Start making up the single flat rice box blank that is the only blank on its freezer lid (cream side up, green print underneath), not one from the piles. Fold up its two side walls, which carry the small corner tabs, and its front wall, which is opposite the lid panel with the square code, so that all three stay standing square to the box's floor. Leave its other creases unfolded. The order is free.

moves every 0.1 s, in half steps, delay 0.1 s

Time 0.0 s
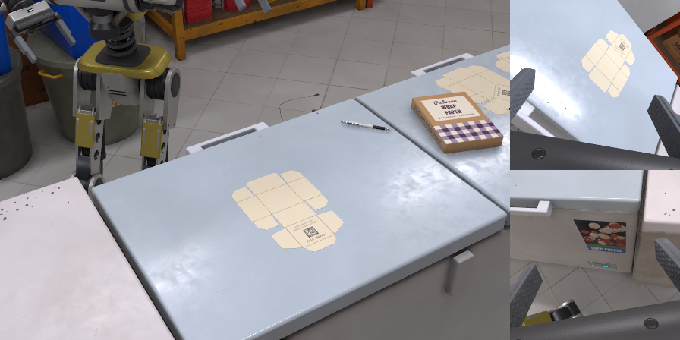C538 R367699632557566451434500424110e278705666 L498675640543562435447459426110e417635633

hold
L504506486502502500500
L512516463506502501500
L520526438510504502500
L527534419512506502500
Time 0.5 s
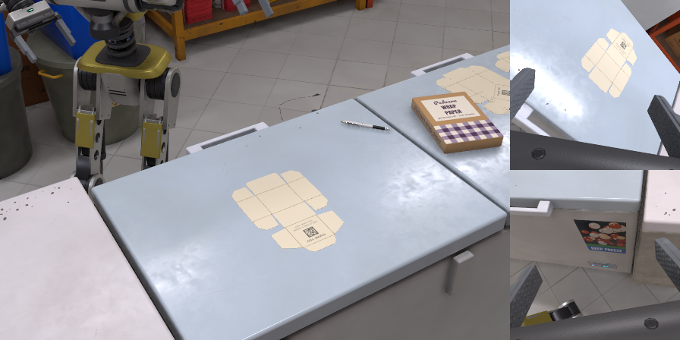C538 R367699632557566450434500424110e278705666 L499677635542564436446461425110e417637631

L530540410514506502500
L531542406516506502500
L531540406514508502500
L531540406514508502500
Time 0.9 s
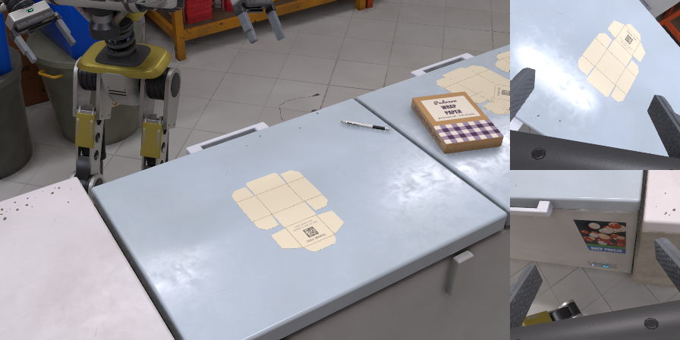C538 R367699632557566450434500424110e278705667 L507687613536573442442469425110e418650622

L531540406514506500500
L531540406514506500500
L531540406514508500500
L529542407514508500500
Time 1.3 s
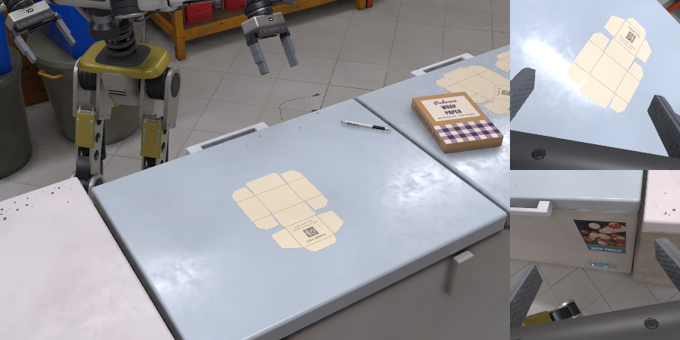C538 R367699632557565450434500424110e278705667 L513695594533579448439476425110e422657618

L527546407512510500500
L524550409510512498500
L520556410509512495500
L514560411507514491500
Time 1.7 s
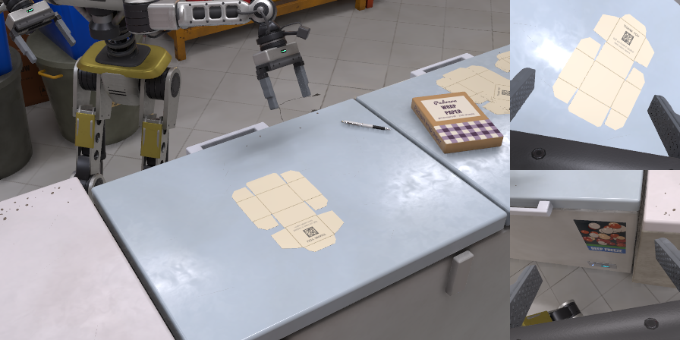C538 R367699632557566450434500424110e277705667 L518705574530583453433483428110e431665615

L507566416504518488500
L500572423500520486500
L493578430497522483500
L486584435495524481500
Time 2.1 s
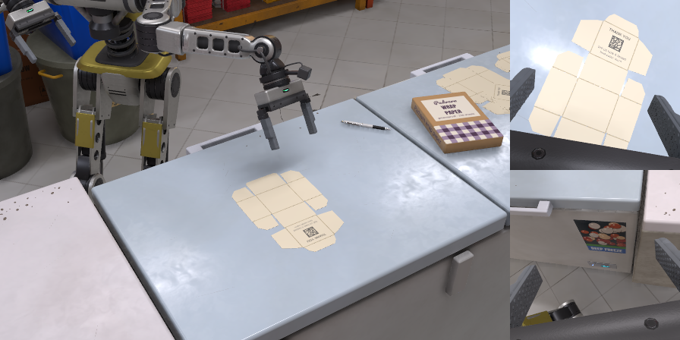C538 R367699632557566450434500424110e278705667 L519721556530582452423491437110e436676613

L487588439495524481500
L493592444494520485500
L503580456495512491500
L509558471
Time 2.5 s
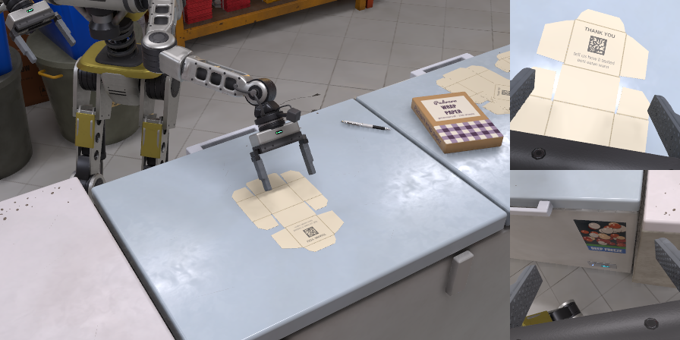C538 R367699632557566451434500424110e278705666 L517742543531577444413499451110e440692613

L506534485
hold
hold
hold
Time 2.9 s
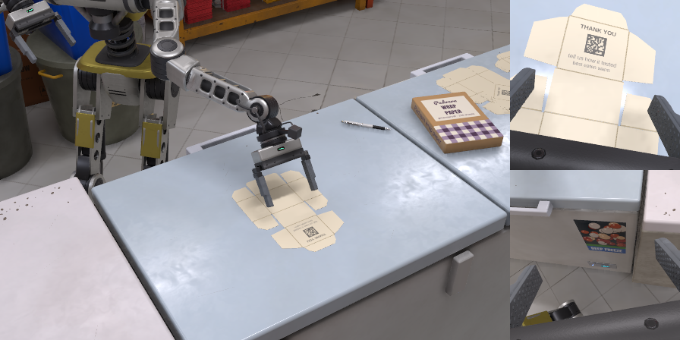C538 R367699632557566450434500424110e278705667 L518747541531576443413500451110e443694614

hold
L502518498
L505536497500500498500
L507546497
L503548496500502500500
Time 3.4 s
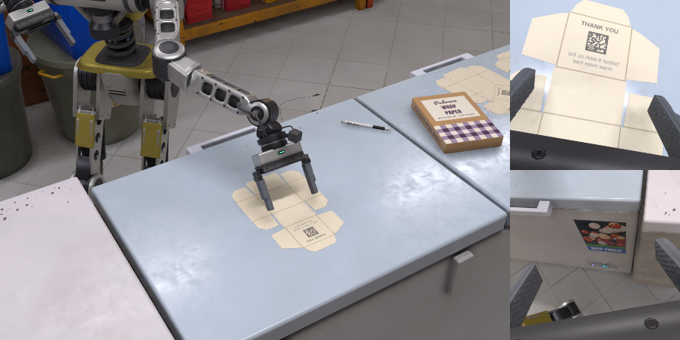C538 R367699632557566450434500424110e278705667 L518751541532576443413500451110e444697614

L502540498
L502528502
L498516516502500500500
L495516534
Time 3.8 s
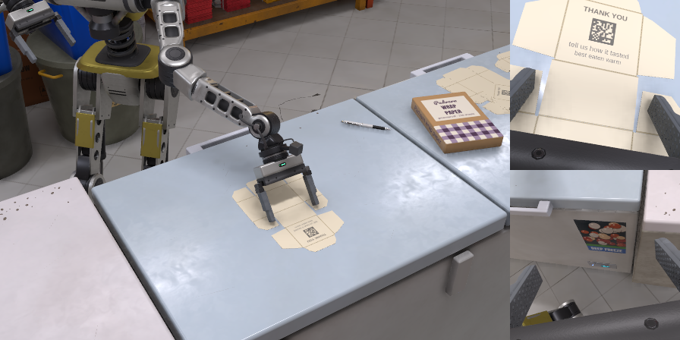C538 R367699632557565450434500424110e278705667 L519758540532575443413500452110e447701615

L491516557506498503500e459492493
L488516577507498505500e452492495
L484518587509498506500
L486518587509498506500
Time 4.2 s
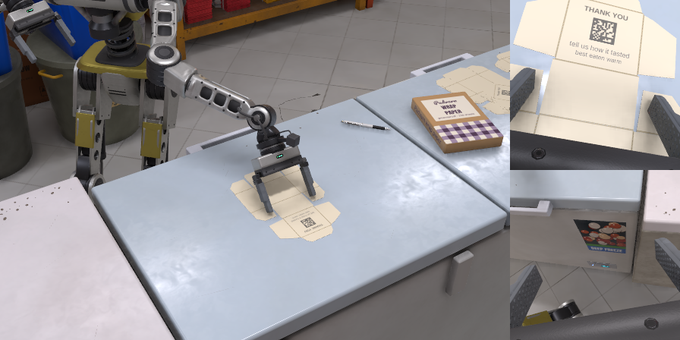C538 R367699632557565450435500424110e278705667 L518758551532576444413500451110e438699614

L486518587509498506500
L486518587509498506500
L486518587511498506500
L486518587511498506500
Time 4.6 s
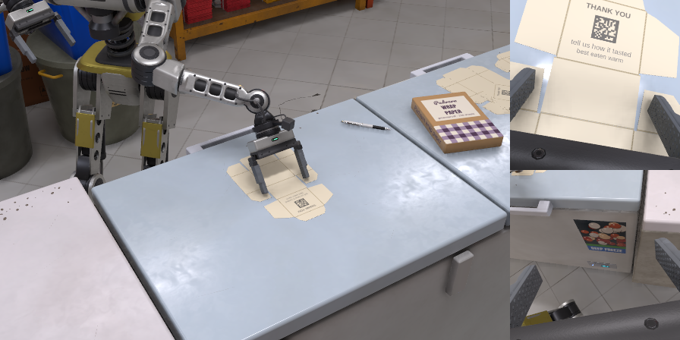C538 R367699632557565450434500424110e278705666 L515758570531579447414500449110e428699615

L486518587509498506500e486498502
L486518589509498506500e486500502
L486518589509496506500
L486518589511496506500
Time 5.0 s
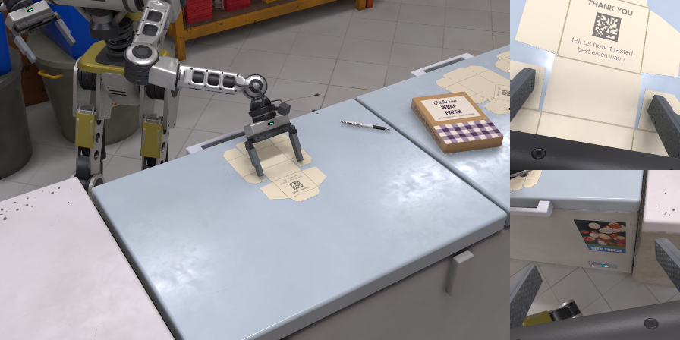C538 R367699632557565450435500424110e278705666 L512758586531581450414500448110e425699615

L486518589511498508500
L486518589
L486518589509498506500
L487516585511498506500e508508501
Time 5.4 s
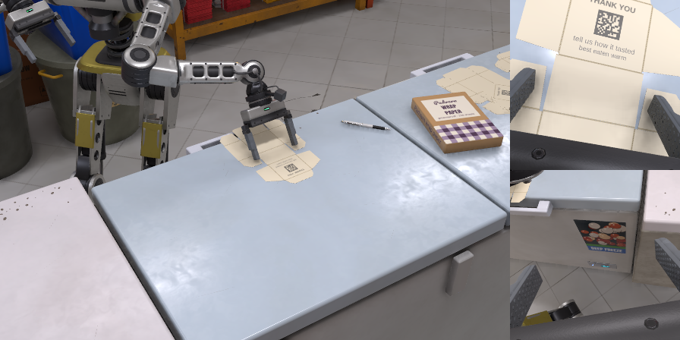C538 R367699632557565450434500424110e278705666 L510758603530583453415500447110e424701616

L489516567509498506500e510508502
L493516543e506508501
L494516525e504510503
hold
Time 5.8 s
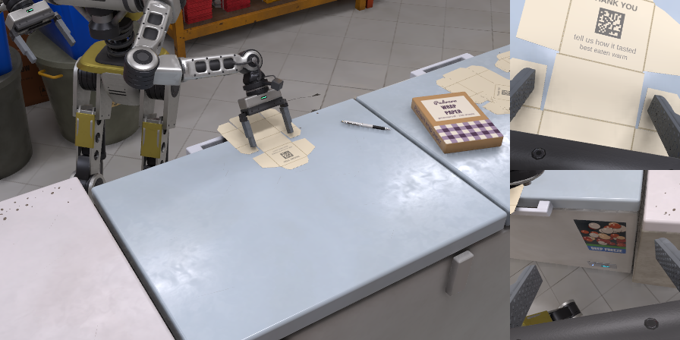C538 R367699632557565450435500424110e278705667 L508758617529585455416500446110e425702616

hold
hold
L499490506506498503500
L505464505506498499494
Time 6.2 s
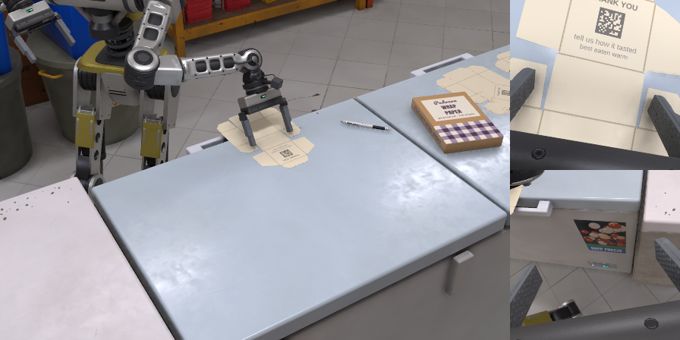C538 R367699632557565450434500424110e278705666 L508758617528585456416500446110e425703616

L521444497503496482500
L533442497503494468496
L539448498502492464500
L541456498502492464495
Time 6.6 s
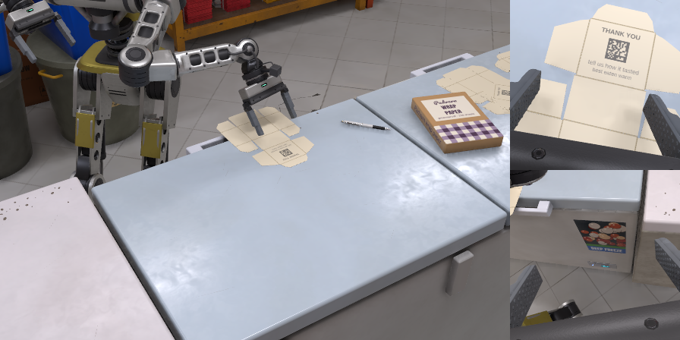C538 R367699632557566450434500424110e278705666 L513747617543581460419515443100e422701616

L539460496504492462500
L539462496502492462495e472520514
L539462498502492464500
L538462500502492464495
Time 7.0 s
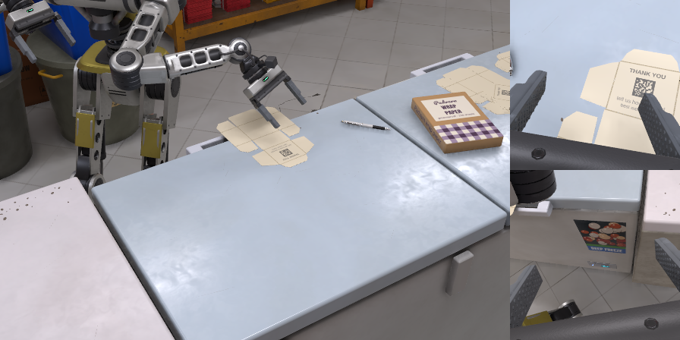C538 R367699632557566451434500424110e278705666 L522738617566566464430537439090e416704619

L537462498502492462500
L535462497502492462495
L535460497502490462500
L535460497502492462495
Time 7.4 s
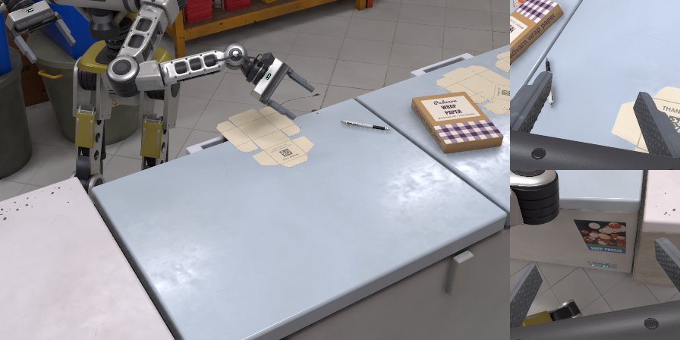C538 R367699632557566451434500424110e278705666 L530729616584545470447556436080e413712623

L535460499504494462500e508556530
L532462503504496464494e518576543
L527468506504502464500e528598565
L520476511504508464495e535608585
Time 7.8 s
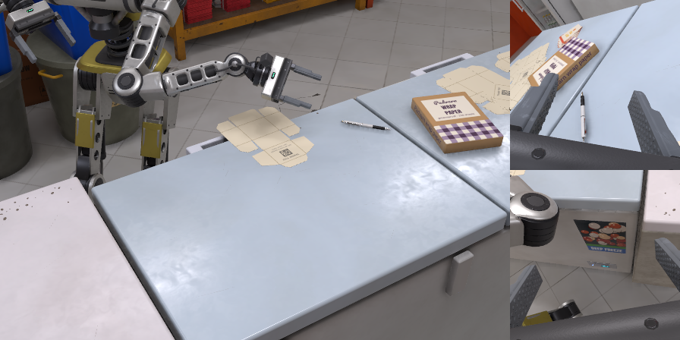C538 R367699632557566451434500424110e278705666 L537721616594521475467569436069e414724630

L512488516505514470500e541602602
L505496519506516477500e553600628
L501500520507518481497e567592654
L497506520506520485500e576570672
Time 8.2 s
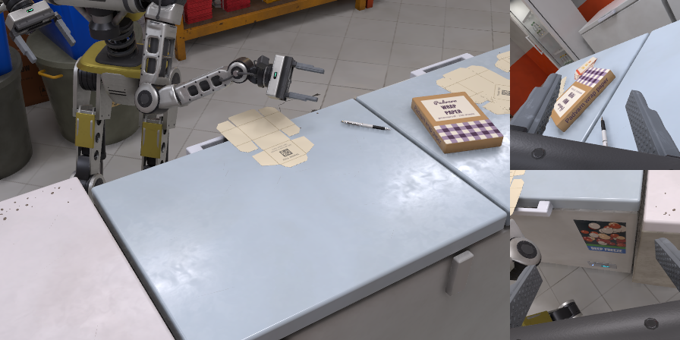C538 R367699632557566451434500424110e278705666 L539718620594502465477578441061e423747652

L493510519506522487500e579542678
L493512519508522487496e580514676
L490516523510524487500e578488674
L488516524510528485496e569466665
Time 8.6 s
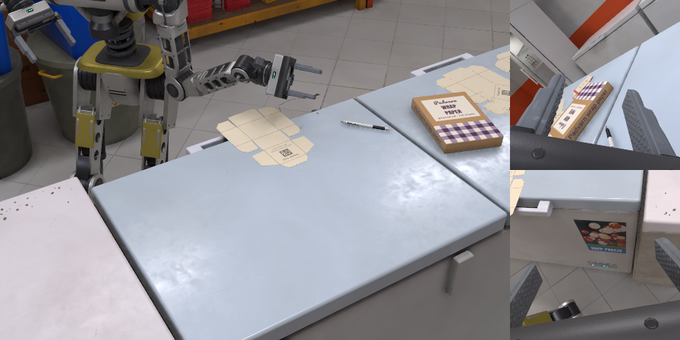C538 R367699632557566451435500424110e278705667 L537720624587495450476583450057e440757689

L488518526510532485500e556448648
L487518528510532485497e543436628
L485518528511532483500e530434606
L485518528511532481496e521440584
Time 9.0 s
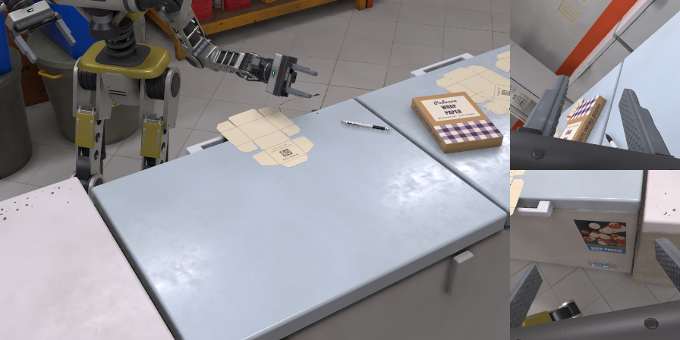C538 R367699632557566451435500424110e278705666 L534724630572491431475589462050e452747721

L485520530511532483500
L485520530511532483497
L483518530511532483500e499470532
L483520530513532484496e495484519
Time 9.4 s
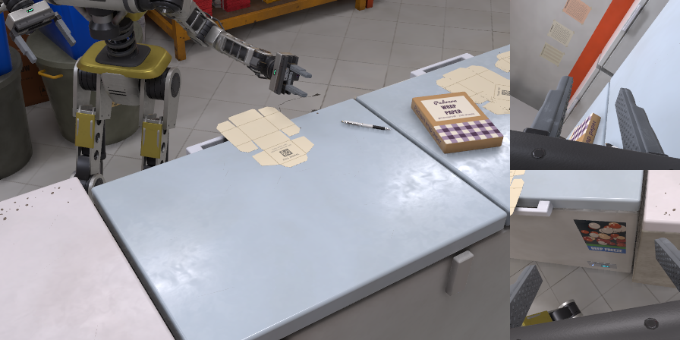C538 R367699632557566451434500424110e278705666 L531728636552489415480595476043e455735736

L483522530513534484500e493494507
L483522530511534483496e496502497
L481522531511532483500e497508491
L481526533511532483496e502512488
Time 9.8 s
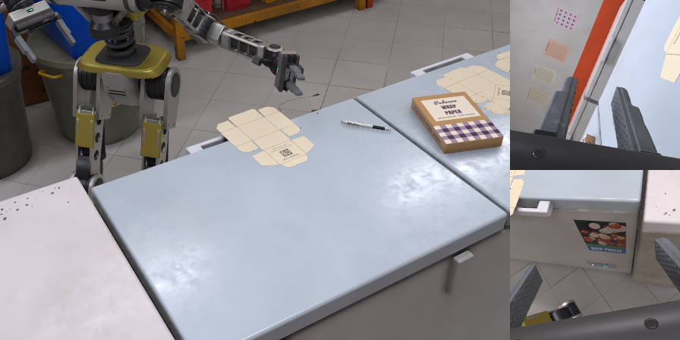C538 R367699632557566451435500424110e278705667 L527734644525493403489599490035e453734738

L481536533511532483500e510510487
L483550532511532483500e515514482
L488574524508526487500e515520472
L492594513505516493500
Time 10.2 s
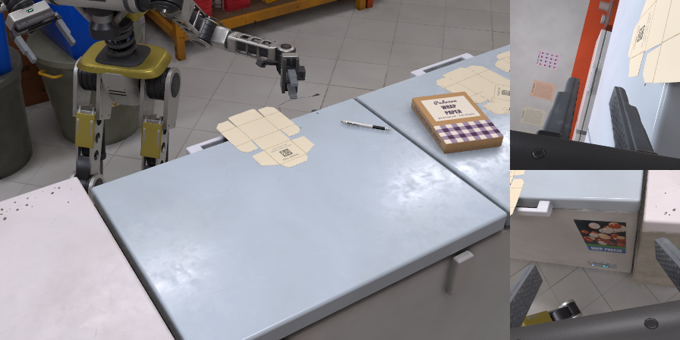C538 R367699632557566450434500424110e278705666 L524743651505498400498600498031e455736736

L496584501
L498560498
L500530498
hold
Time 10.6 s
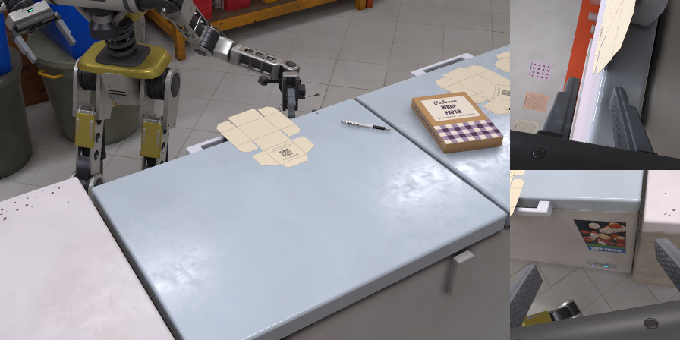C538 R367699632557566451434500424110e278705666 L523759651500500400500600500031e457741729

L500500500
L500500500
L500500500500500500495
L488500496
L473502492500500500495
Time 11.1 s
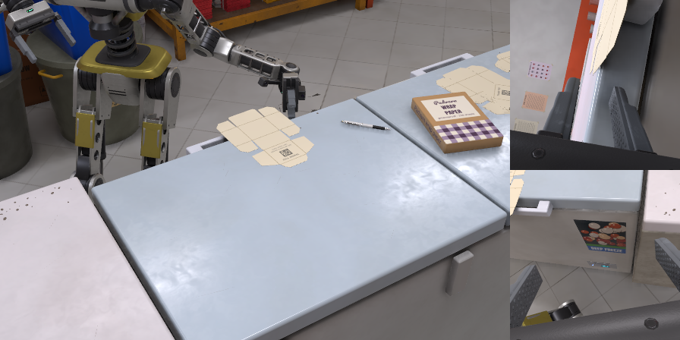C538 R367699632557566451434500424110e278705666 L523759651500500400500600500026e456741729

L462502484
L459500477500500500495
L465500480
L476500486
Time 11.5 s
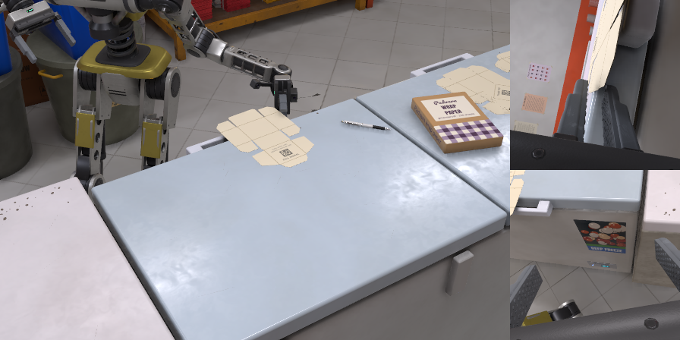C538 R367699632557566450434500424110e278705666 L515759648500500400500600500016e451742729

L489500492
hold
hold
L500500502500500500495
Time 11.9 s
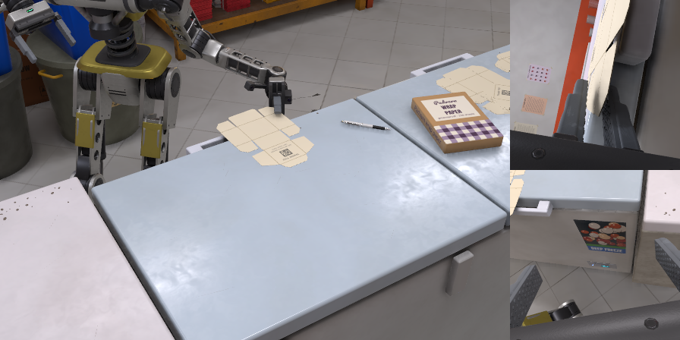C538 R367699632557566450434500424110e278705666 L512759646500500400500600500016e448742729

hold
L500500500500500500497
hold
L500500500500500500497
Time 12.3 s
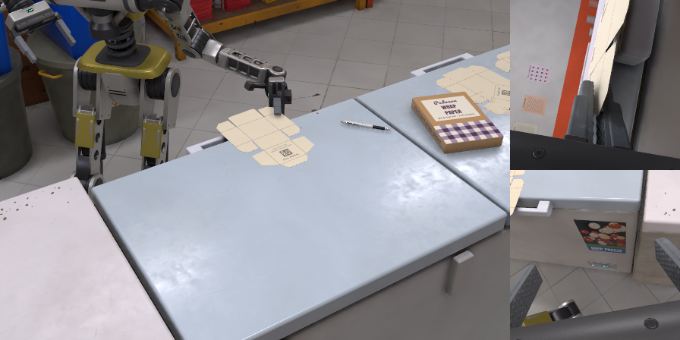C538 R367699632557566450434500424110e278705666 L512759646500500400500600500006e448742730

hold
L500498500503500496500
L500498500505500493500
L500496500508500485500
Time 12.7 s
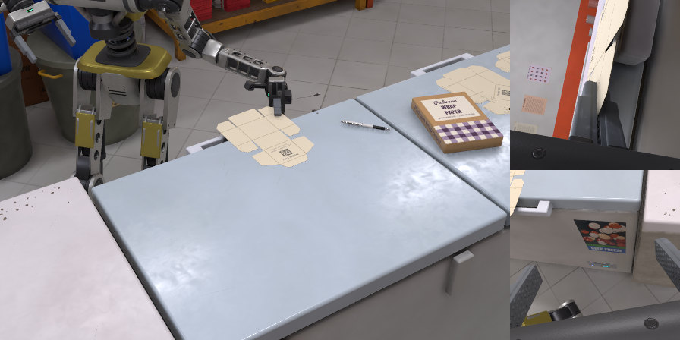C538 R367699632557566451434500424110e278705666 L512759646500501400501600501000e448742730

L500492500514500476500
L497490495519500469500
L491490491521502467500
L484490485519504469500e504480523
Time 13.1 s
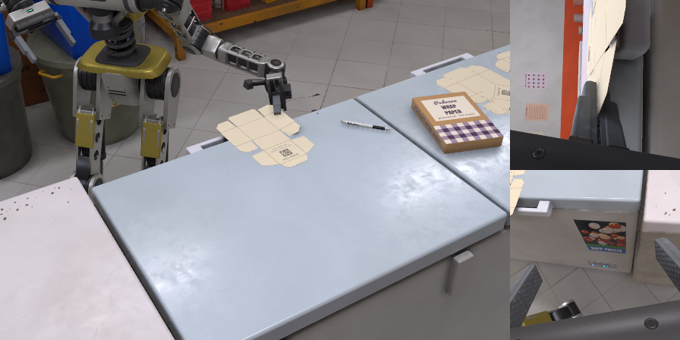C538 R367699632557566450434500424110e278705666 L512758646501511401518598511000e448740733

L475490476519506469500
L467490466519510469500
L460490459517512468500
L455492454515514468500
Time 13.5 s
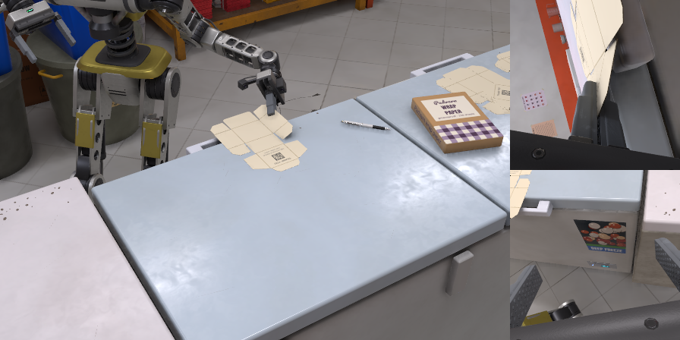C538 R367699632557566450434500424110e278705666 L507755641500526403542588524000e449736737

L447492449515514470500
L442494446513516470500
L440494442513518470500
L439494440513518470500
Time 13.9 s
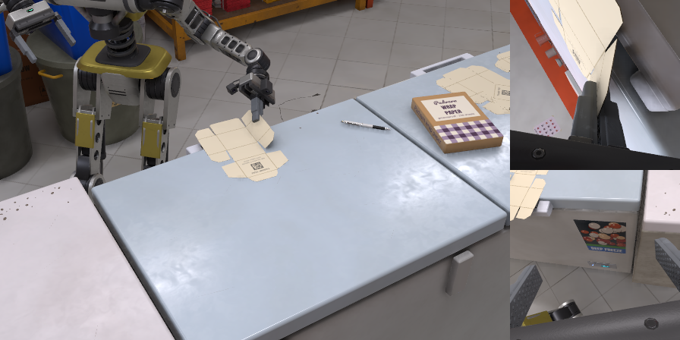C538 R367699632557566450434500424110e278705666 L495754630498537407564572527000e453734738

L435496439511518469500
L431496437509518467500e517530458
L431496437507518467500e509540445
L431498437507518469500e506542438
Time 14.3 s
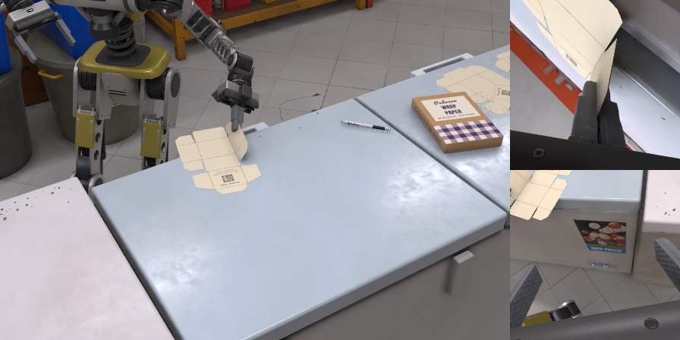C538 R367699632557565450434500424110e278705666 L481752616495546411582552522000e460737732

L431498437505518468500e504540434
L431500437505520468500e503538430
L431500439503520466500e499534427
L430502440503518466500e495530426
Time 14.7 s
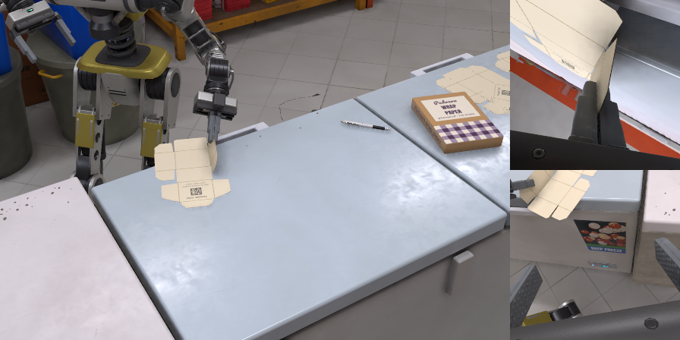C538 R367699632557566450434500424110e278705666 L466751602494551414595530511000e461746717

L430502442501516466500
L441504452501514470500
L459504465499512478500
L475504480500508488500
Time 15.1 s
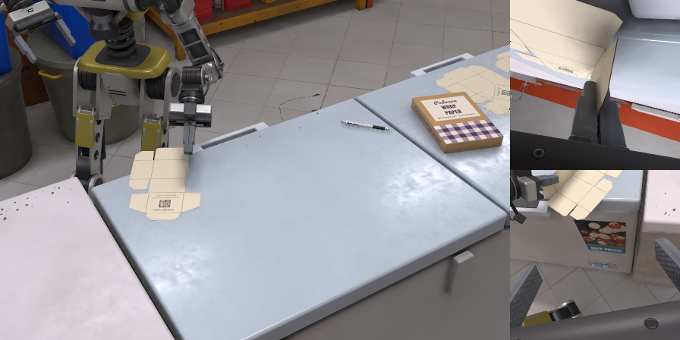C538 R367699632557566450434500424110e278705667 L451751590497553415600505499000e459752702

hold
L498504498
hold
hold
L500504500500500500526
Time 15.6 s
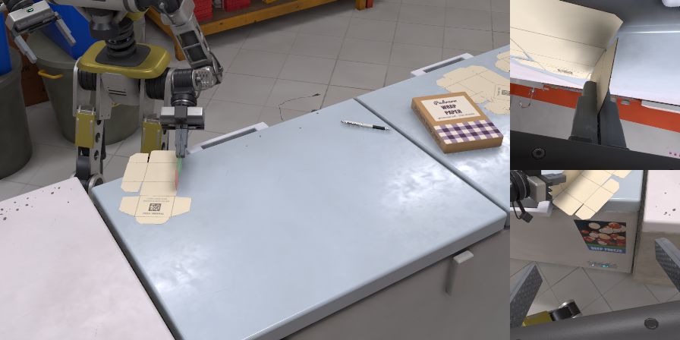C538 R367699632557566450434500424110e277705667 L448751587497553415600500496000e459752698

hold
hold
hold
L502490500
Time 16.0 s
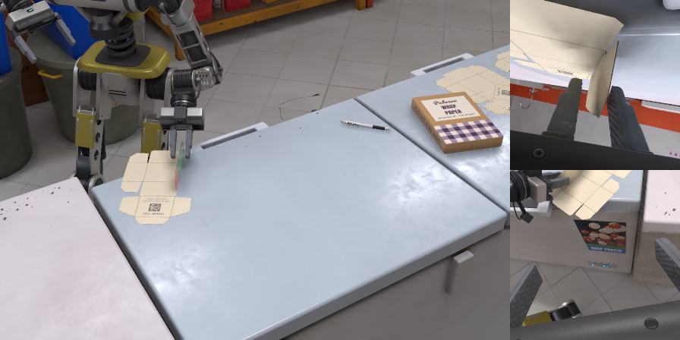C538 R367699632557566451434500424110e277705667 L448751587497553415600499496026e459753698

L502466500
L495452495501500494500
L480460487503502480500
L469476481503502470500
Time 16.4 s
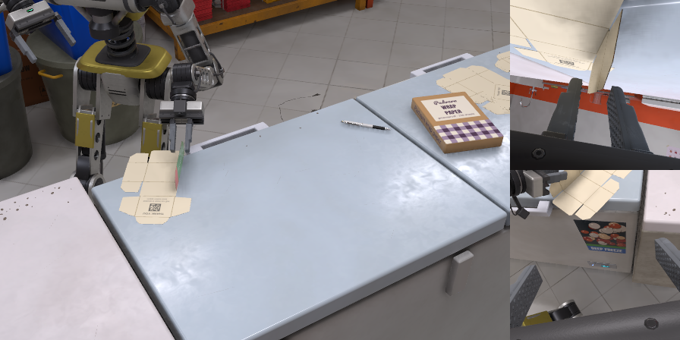C538 R367699632557566450434500424110e277705667 L447745587498554416600498496026e460753694

L465494480504500464500
L465508480504500462500
L465514480502502464500
L462514484502502464500
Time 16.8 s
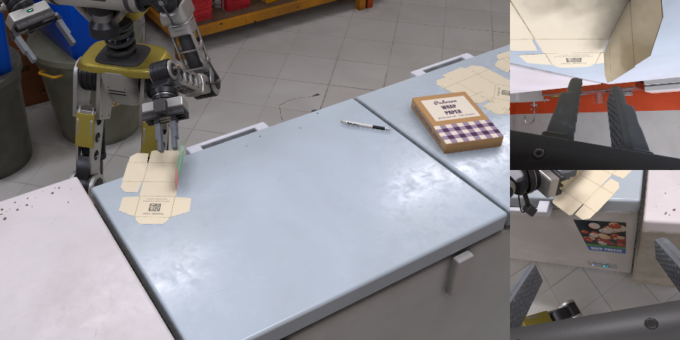C538 R367699632557566450434500424110e278705667 L439743582513554417595469495026e456754681

L461512490502504464500
L460512494500504464500
L462510498495506465500
L461508504493506465503
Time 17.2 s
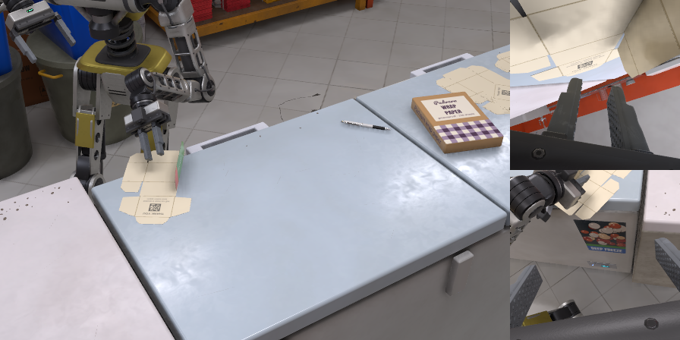C538 R367699632557566450434500424110e278705667 L432746580524550417584447492026e453754678

L460506510493508465500
L459504514493508467500
L459504516491510466500
L459504518491510466500
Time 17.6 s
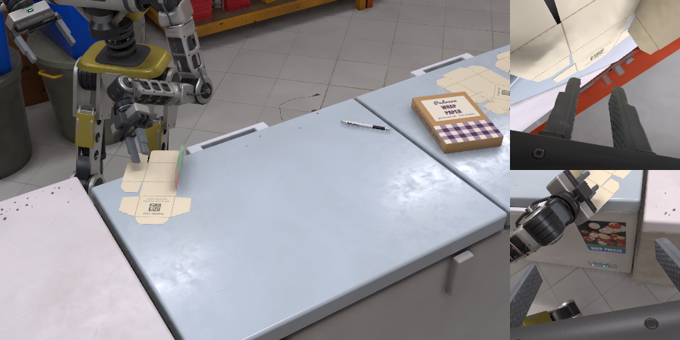C538 R367699632557566450434500424110e278705667 L423747582531538413567426491029e451755678

L459502518491510466500e500500498
L459502518491510466500e501500496
L461506518491510466500e498500498
L463510516491508466500e498500498
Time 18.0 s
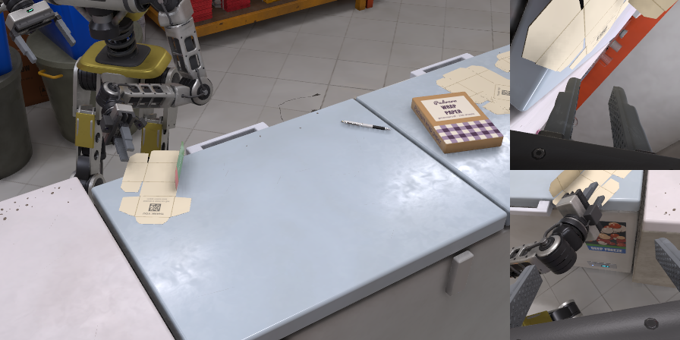C538 R367699632557566451434500424110e278705667 L414748586533524408544411493029e451755678

L466516513491508466500
L472526510493508465500
L483540507493506465500
L491544503495506469500
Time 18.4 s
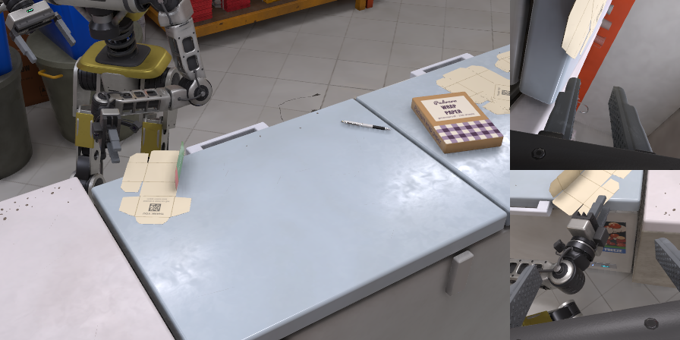C538 R367699632557566450434500424110e278705666 L406751589531509405519402497029e451755677

L498538500496504477500
L500524498498502486500
L500510500
hold
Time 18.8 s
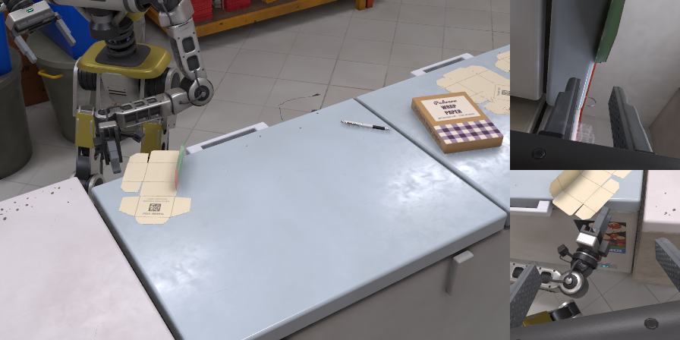C538 R367699632557566450434500424110e278705666 L405759589529500404500400500029e452755677

L500502500500500500500
hold
L500500500
L508498499500500500495
